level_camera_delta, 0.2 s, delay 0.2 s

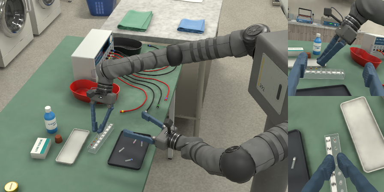R -208 1065 1204, -19 86 -46, -92 0 39, 5. L -47 991 1149, -83 0 56, 56 0 83, 110. Camera 1130, -1 60 80, 100 2 0

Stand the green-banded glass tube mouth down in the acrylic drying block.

R499504501500500500501 L500500500500500500500
